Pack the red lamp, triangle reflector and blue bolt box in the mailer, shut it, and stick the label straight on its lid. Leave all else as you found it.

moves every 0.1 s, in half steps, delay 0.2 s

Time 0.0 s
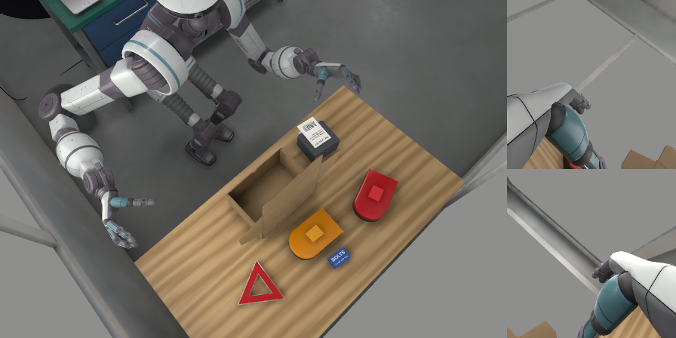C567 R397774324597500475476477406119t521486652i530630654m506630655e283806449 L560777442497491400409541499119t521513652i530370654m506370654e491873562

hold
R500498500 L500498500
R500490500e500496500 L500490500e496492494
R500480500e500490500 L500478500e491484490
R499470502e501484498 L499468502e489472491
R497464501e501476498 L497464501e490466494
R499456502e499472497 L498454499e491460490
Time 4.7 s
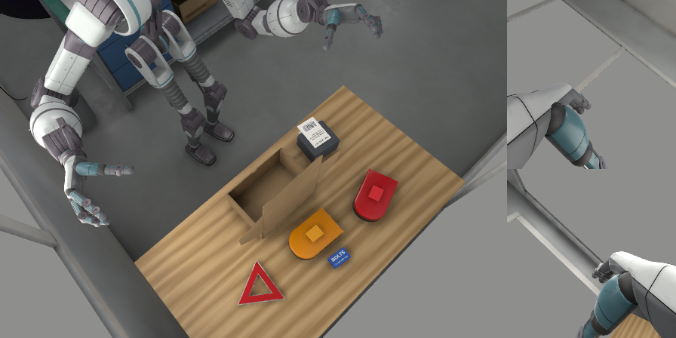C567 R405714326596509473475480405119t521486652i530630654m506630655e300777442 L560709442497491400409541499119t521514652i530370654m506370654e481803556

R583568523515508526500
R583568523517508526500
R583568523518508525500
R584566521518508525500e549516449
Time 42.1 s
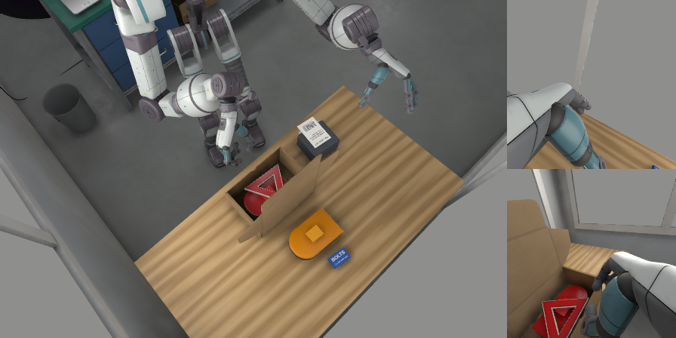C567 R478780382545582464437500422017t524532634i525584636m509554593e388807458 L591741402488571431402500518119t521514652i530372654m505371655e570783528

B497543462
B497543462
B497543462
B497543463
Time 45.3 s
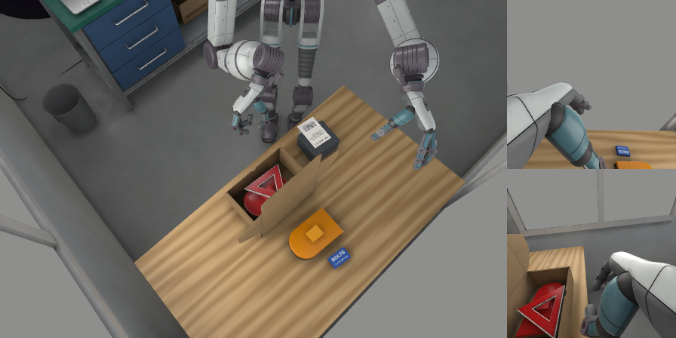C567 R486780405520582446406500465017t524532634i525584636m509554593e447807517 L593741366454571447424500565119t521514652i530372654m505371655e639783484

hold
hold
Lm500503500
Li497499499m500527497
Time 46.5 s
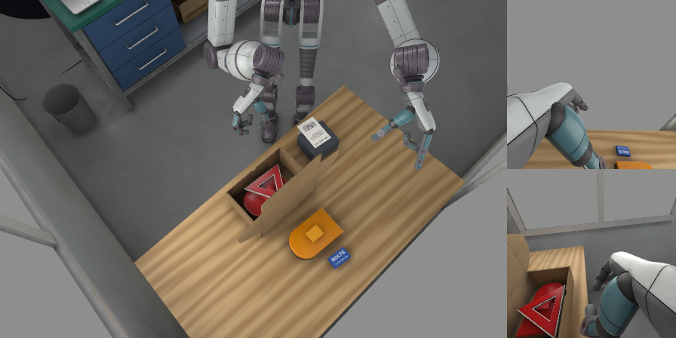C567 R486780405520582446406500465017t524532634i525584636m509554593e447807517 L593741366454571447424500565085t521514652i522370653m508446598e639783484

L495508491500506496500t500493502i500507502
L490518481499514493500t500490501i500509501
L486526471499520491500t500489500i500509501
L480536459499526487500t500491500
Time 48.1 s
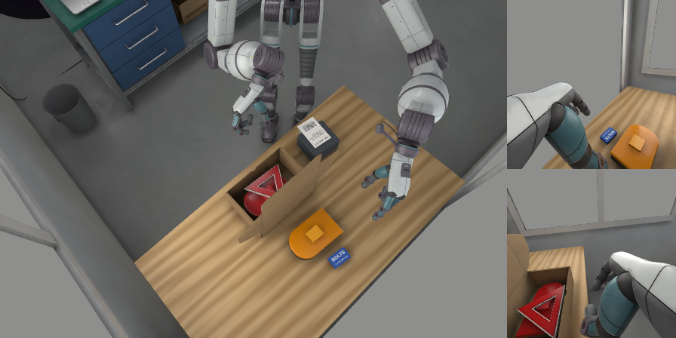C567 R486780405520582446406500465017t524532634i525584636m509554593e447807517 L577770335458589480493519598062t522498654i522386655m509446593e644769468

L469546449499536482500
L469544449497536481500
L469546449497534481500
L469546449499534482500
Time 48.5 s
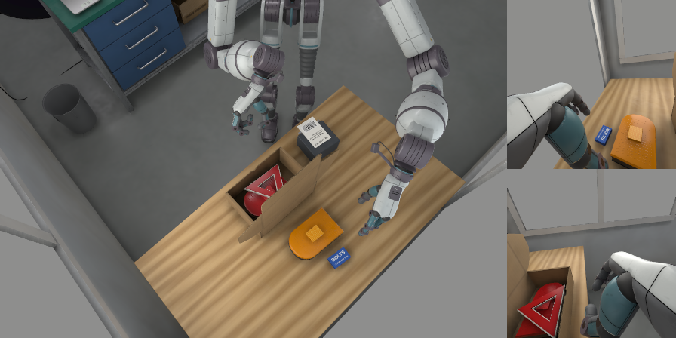C567 R486780405520582446406500465017t524532634i525584636m509554593e447807517 L571780325466593490521518596062t522498654i522386655m509446593e639764456

L469546449499534482500
L469544449499534482500
L468546450497534481500
L470544453497534481500
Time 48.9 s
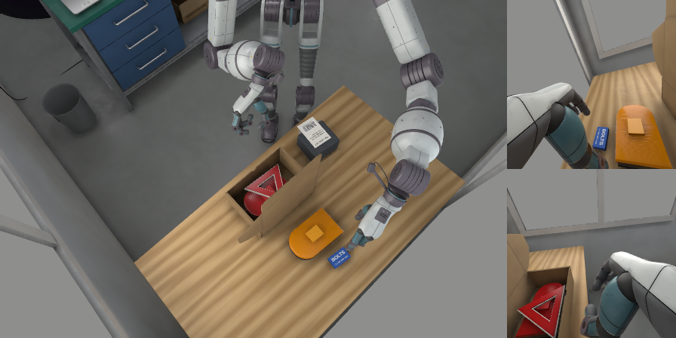C567 R486780405520582446406500465017t524532634i525584636m509554593e447807517 L566790315476597496546514588062t522498654i522386655m509446593e628759444

L472546456497534481500
L475546462499534482500
L479546468499534482500
L482540475499532482500
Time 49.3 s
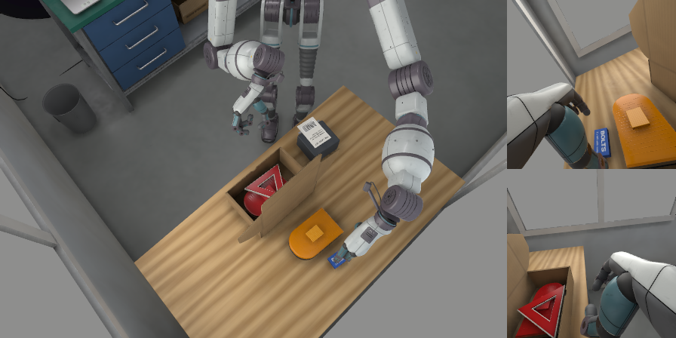C567 R486780405520582446406500465017t524532634i525584636m509554593e447807517 L560800306488599500567508574062t522498654i522386655m509446593e614752431

L487534479498528484500
L490526487498520488500
L496518494499514491500
L501510498
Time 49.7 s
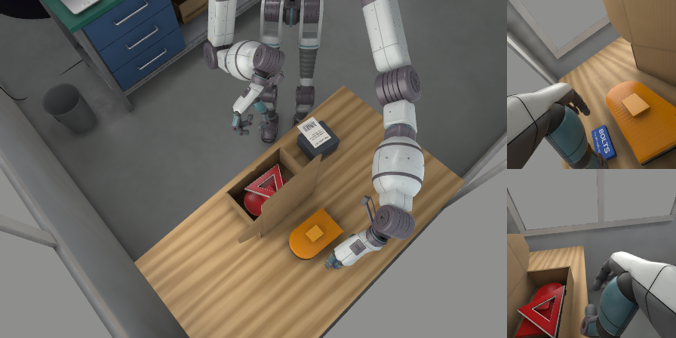C567 R486780405520582446406500465017t524532634i525584636m509554593e447807517 L558807301498600501581502559062t522498654i522386655m509446593e601744423

L499502497499502497500
hold
hold
L502504501
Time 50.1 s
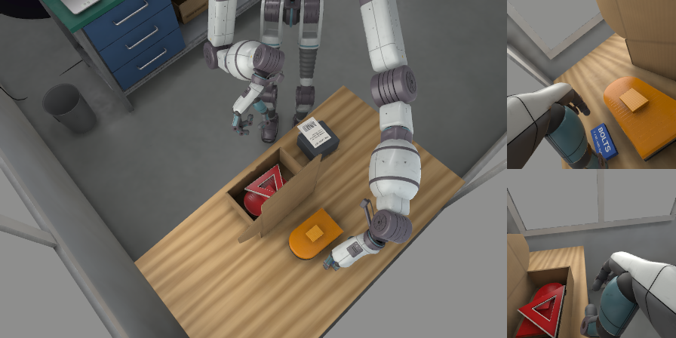C567 R486780405520582446406500465017t524532634i525584636m509554593e447807517 L558809301500600500583500556062t522498654i522386655m509446593e599743422

L504510502
L505518504
L503524503
L504528502
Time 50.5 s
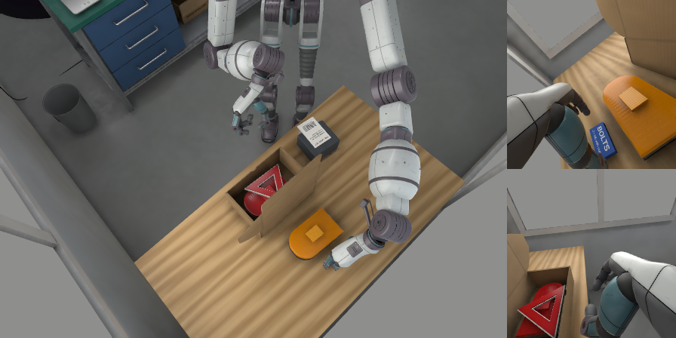C567 R486780405520582446406500465017t524532634i525584636m509554593e447807517 L558810301500600500583500556062t522498654i522386655m509446593e599743422

L502528501
L502526501
L499520502
L500512500
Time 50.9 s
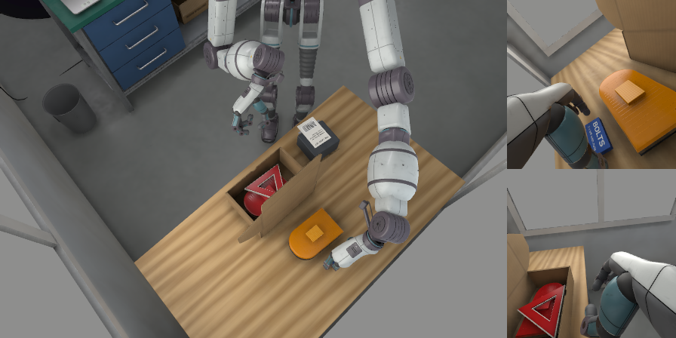C567 R486780405520582446406500465017t524532634i525584636m509554593e447807517 L559816302500600500583500556062t522498654i522386655m509446593e597744422

L500508500
hold
hold
hold
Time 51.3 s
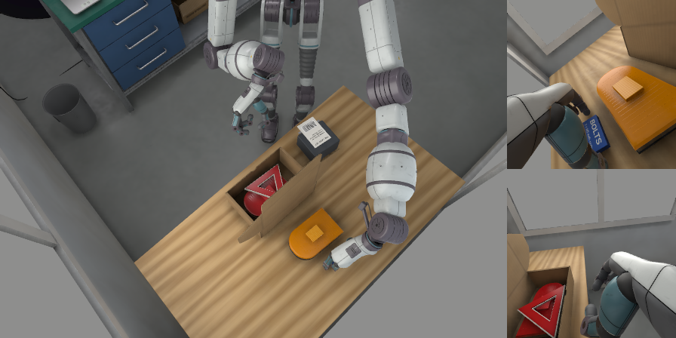C567 R486780405520582446406500465017t524532634i525584636m509554593e447807517 L559818302500600500583500556062t522498654i522386655m509446593e596745422

hold
Lt500499500i500502500
Lt500496500i500506500
Lt500492500i500509500
Lt500491500i500511500
Lt500491500i500511500
Lt500491500i500511500
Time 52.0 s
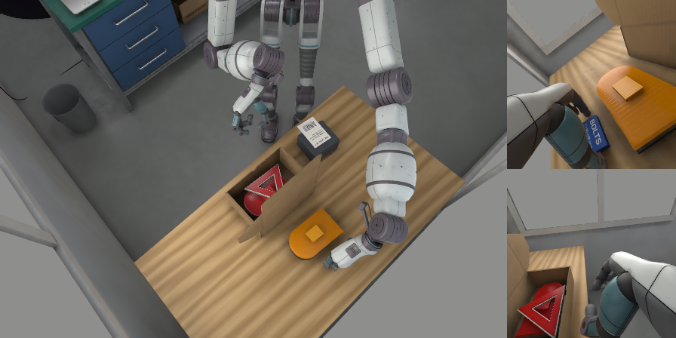C567 R486780405520582446406500465017t524532634i525584636m509554593e447807517 L559818302500600500583500556054t522493654i522393655m509446593e596745422

Lt500492500i500504500
Lt500502500i500501500
Lt500498499i500504499m500500498
Lt500497499i501507499m500501496
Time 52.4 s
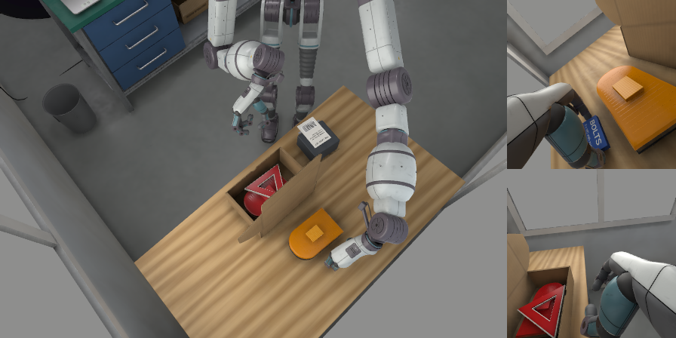C567 R486780405520582446406500465017t524532634i525584636m509554593e447807517 L559818302500600500583500556044t522487654i522400655m509446593e596745422

hold
Lt500491500i501508500m500500496
Lm500500496
Lm500500496
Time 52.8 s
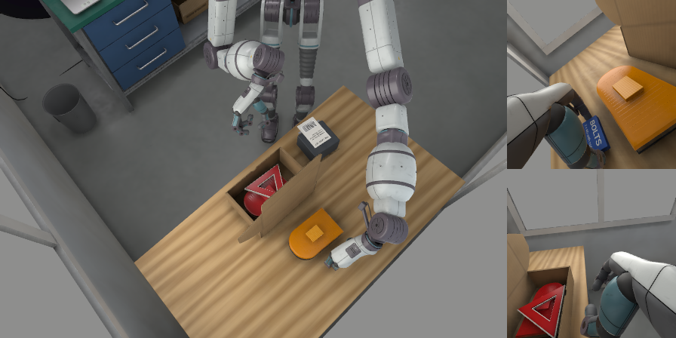C567 R486780405520582446406500465017t524532634i525584636m509554593e447807517 L559818302500600500583500556044t522488653i522402654m509446588e596745422

Lm500500496
R496502500 L500496500
R488504502500498500500 L500492500i500508499m500500496
R480506502500494500500 L500480500500498500500
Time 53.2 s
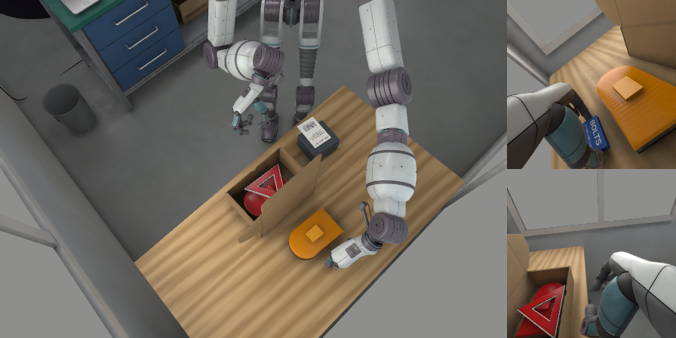C567 R486780405520582446406500465017t524532634i525584636m509554593e446807517 L559818302500600500583500556043t521487653i522402655m509446584e596745422

R471508503500492500500 L497464501m500500497
R462508502500492500500 L496442505500494500500m500499498
R456512502500490500500e449490531 L494424509500490500500
R446514504500488500500e434486540 L493410512500486500500e553498513
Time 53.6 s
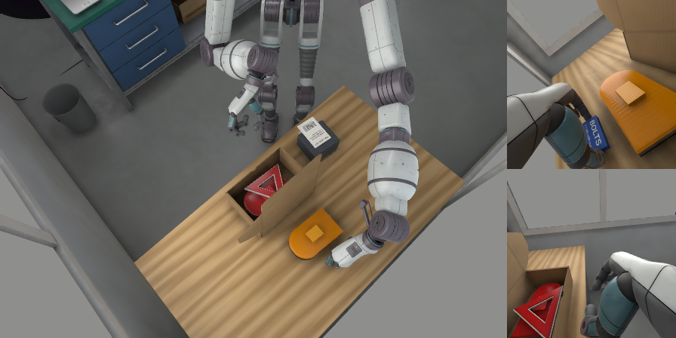C567 R481782406523582447408500460017t524532634i525584636m509554593e441806521 L558811302500600500581500558043t521487653i521402655m509446580e600745423

R438518505500486500500e423480551 L488398513499484502500e553490509
R429518504498484499500e421476556 L482388517499482502500
R427522505498484499500e418472559 L479388520502480501500
R426520507500484500500e420466558 L478390523502480501500
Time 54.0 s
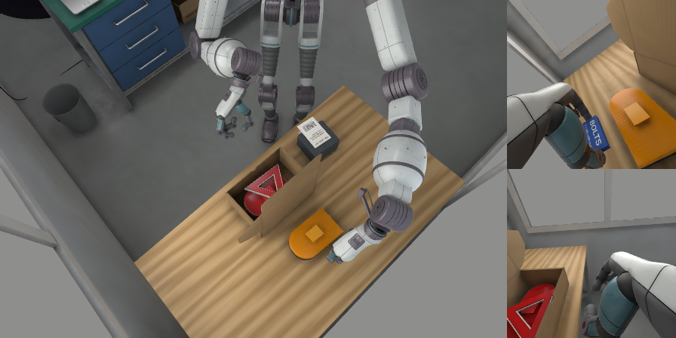C567 R469785406528582450413500451017t524532634i525584636m509554593e426803530 L556791304500600499574500567043t521487653i521402655m509445580e611744426

R427518505500484500500e421462556 L475390524500482500500
R432518502500484500500e429460553 L473392528500482500500
R442518504500486500500e438464546 L467398532502482501500
R452514502498490499500e451468536 L467396534501482503500
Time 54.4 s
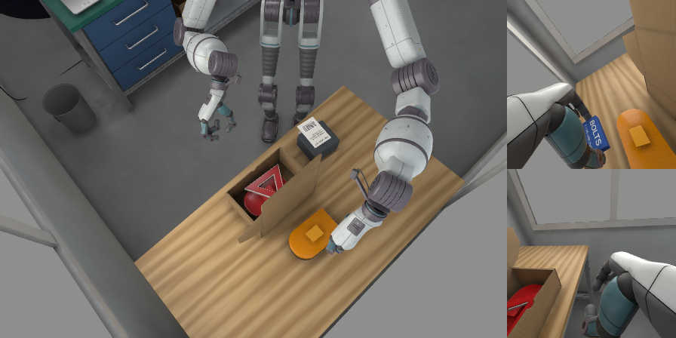C567 R454789407534582454419500442017t524532634i525584636m509554593e410795541 L551768310501600500565500576043t521487653i521402655m509445580e616740426

R460512503498492499500e459472531 L463398539502482501500
R467510502500492500500e469476524 L458404545502480501500
R473506502e477480519 L453404548500480500500
R483504500500496500500e487486512 L450412553500480500500
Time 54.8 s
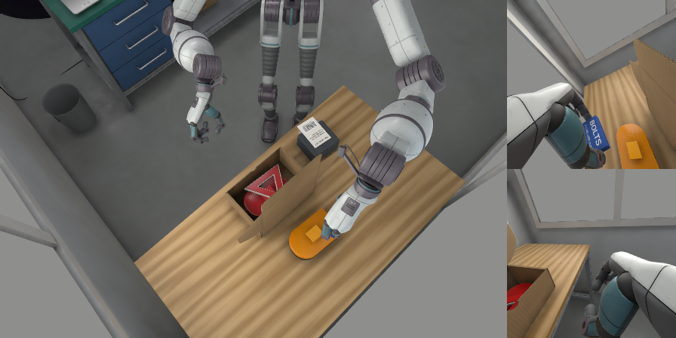C567 R446792407537582456423500436017t524532634i525584636m509554593e401789547 L543748317500600500553500584043t521487653i521402655m509445580e618736424

Re493494506 L446420558500480500500
L442428563502480501500
L438436568502478501500
R500498500 L434444572501476498500
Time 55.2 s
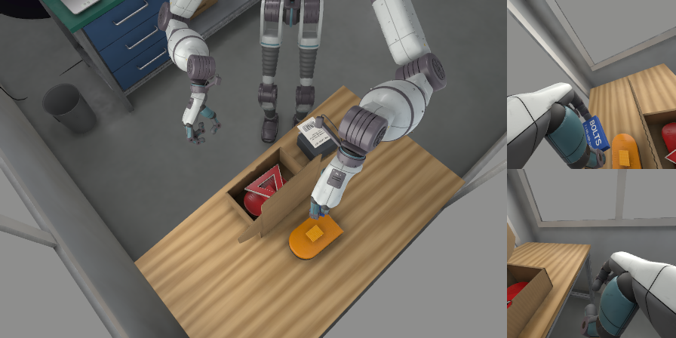C567 R444793407538582457424500435017t524532634i525584636m509554593e399787548 L532731329499600500541501591043t521487653i521402655m509445580e615731422

L428460576501476498500
L427482578503474499500
L428504576502470501500
L432528572500468500500
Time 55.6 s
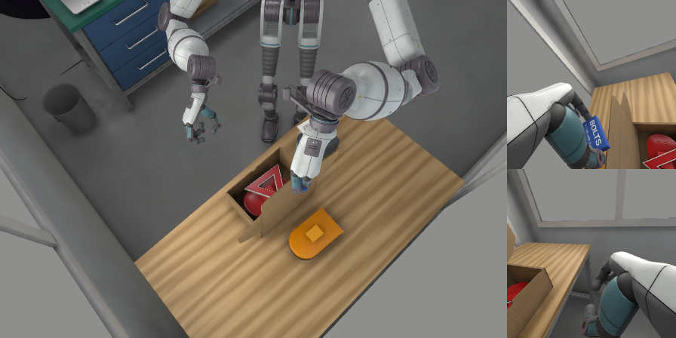C567 R444792407538582457424500435017t524532634i525584636m509554593e399787548 L518722344500600500524500597043t521487653i521402655m509445580e606730419

R500500500 L437554565501468498500
L446576553503470499500
L457590543503470499500e464550513
L467602532500472500500e473552519
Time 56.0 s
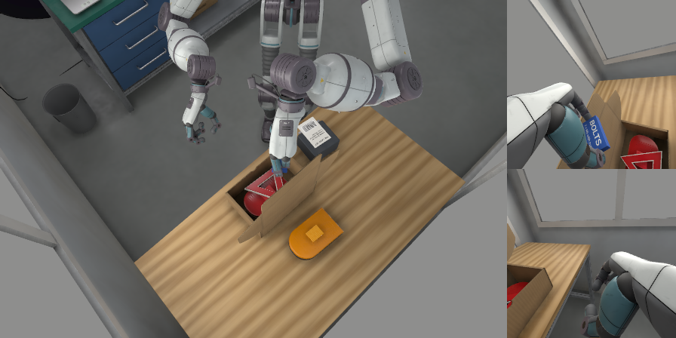C567 R444792407538582457424500435017t524532634i525584636m509554593e399787548 L505731357500600500501500600043t521487653i521402655m509445580e596737419

L473608524500474500500e478556523
L481612516500474500500e481558527
L487614512501476498500e483556530
L488614508501476498500e485556531
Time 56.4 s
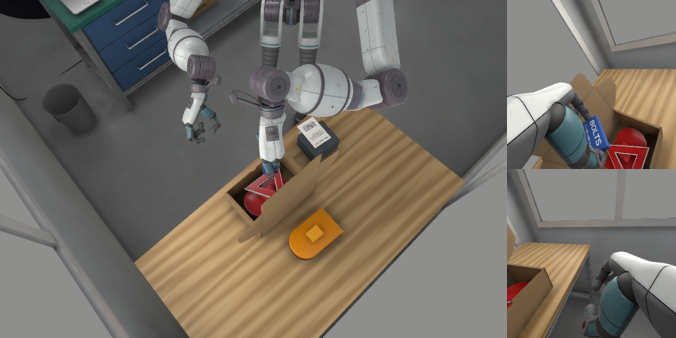C567 R444792407538582457424500435017t524532634i525584636m509554593e399788548 L499753362499600500482500598043t521487653i521402655m509445580e591749423

L491614505500476500500e485552533
L494610504500478500500e487550531
L495594502500480500500e489542528
L497574501500484500500e489532521
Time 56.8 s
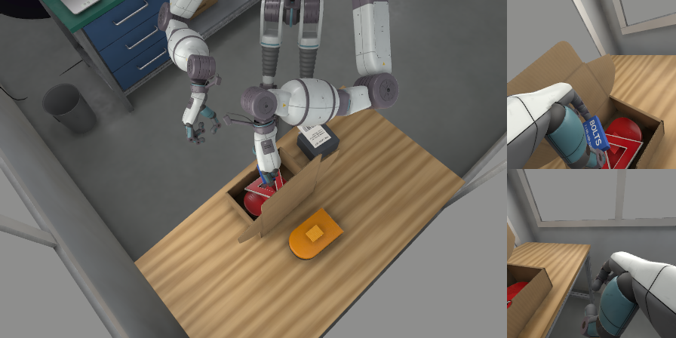C567 R444792407538582457424500435017t524532634i525584636m509554593e399787548 L497776363500600500465500594043t521487653i521402655m509445580e588760430

L497552501500490500500
L500528500498494499500
L500512500
hold
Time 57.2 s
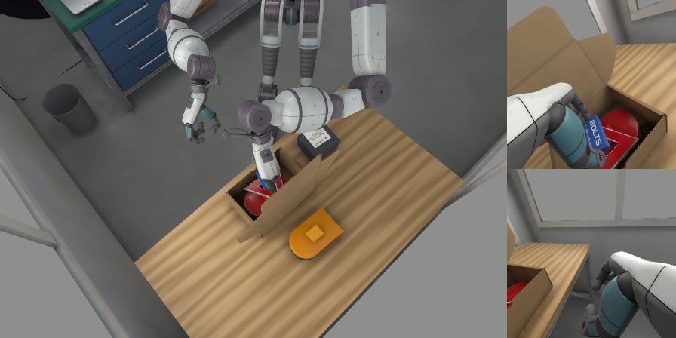C567 R444792407538582457424500435017t524532634i525584636m509554593e399787548 L497788364500600500457500590043t521487653i521402655m509445580e586765433

hold
L500502496
L499506491
L500512485500498500500
L501520481
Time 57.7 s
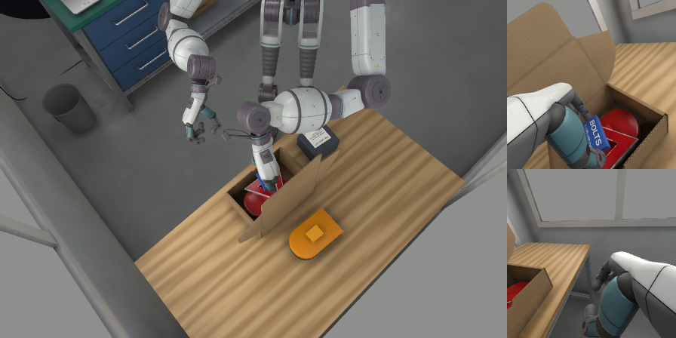C567 R444792407538582457424500435017t524532634i525584636m509554593e399787548 L497789363500600500457500590043t521487653i521402655m509445580e586765433

L499530480499496502500
L499538482
L498540488
L499536493e502506505
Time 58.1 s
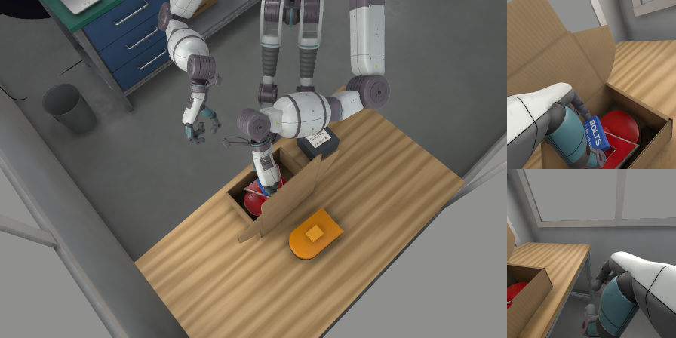C567 R444792407538582457424500435017t524532634i525584636m509554593e399787548 L497795359500600500455500589043t521487653i521402655m509445580e585766434

L501530498
L501522498
L500516500
L499508502
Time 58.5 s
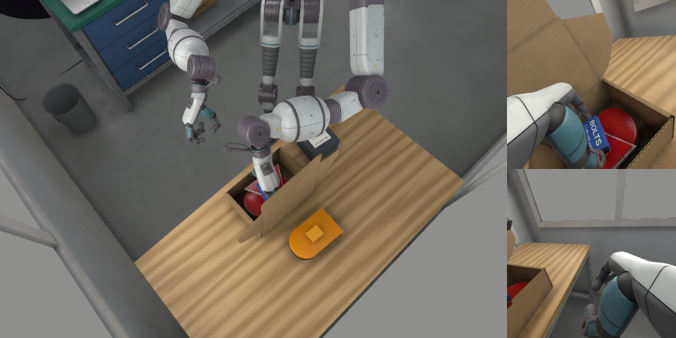C567 R444792407538582457424500435017t524532634i525584636m509554593e399787548 L497801358500600500455500589043t521487653i521402655m509445580e585768435

hold
hold
hold
L500502500t500496500i501504500
Lt499500500i500500501
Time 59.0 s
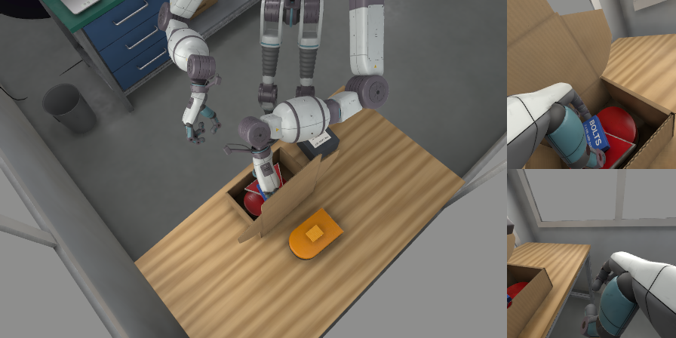C567 R444792407538582457424500435017t524532634i525584636m509554593e399787548 L497802358500600500455500589043t521487653i521402654m509445580e585768436

L500500500t500501500i500499500
L500498500t500501500
Lt500501500i500500499
L500496500t500501500i500499500
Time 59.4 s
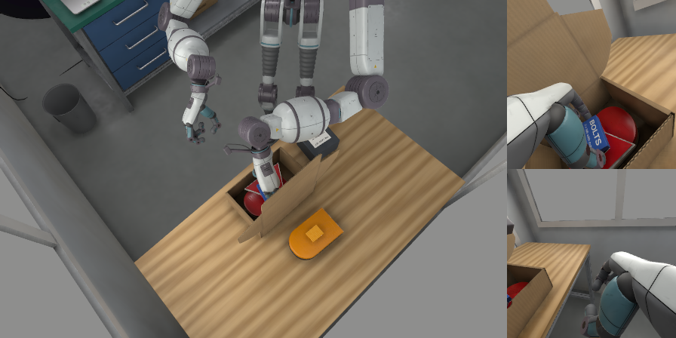C567 R444792407538582457424500435017t524532634i525584636m509554593e399787548 L497802358500600500455500589046t521489653i521400655m509445580e585768436

L500490500t500505500i500495500m500500501
L500482500t500507500i500491500m500501506
L496466500t500504500i500493500m500500507
L490452498t501500500m500500508
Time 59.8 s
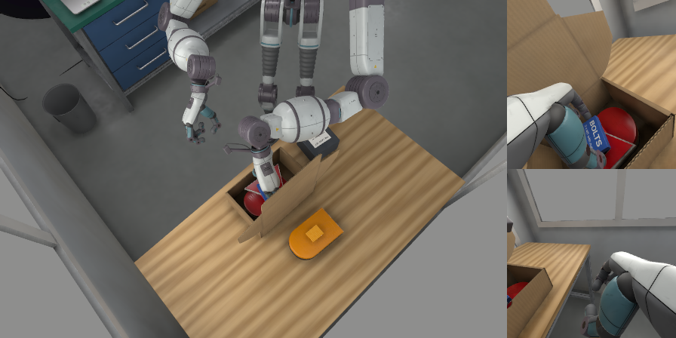C567 R444792407538582457424500435017t524532634i525584636m509554593e399787548 L497800358500600500455500589052t521493653i521396655m509445581e585767435

L476436496t500497500m500500507e473470476
L463430496m500500506e462464472
L452436496i500501500e450464473
L450450495m500500502
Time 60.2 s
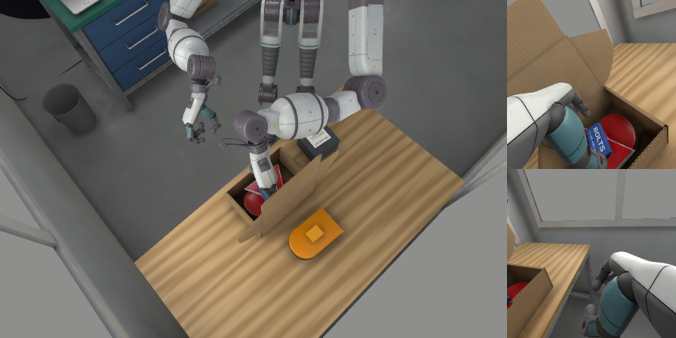C567 R444792407538582456424500435017t524532634i525584636m509554593e399787548 L492788357499600500455500589053t521492653i521392655m509446591e580762431

L459466494
L471478497
L486490498
L494494500500500500500
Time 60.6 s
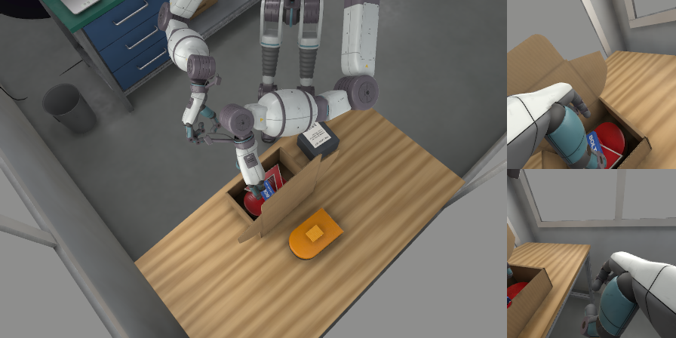C567 R443793407538582457424500435017t524532634i525584636m509554593e399787548 L484780356500600500455500589052t521492653i521393655m509446593e572758428

hold
hold
L510494506499498502500
L523486514496498505500
L540474525493496508500e553508502
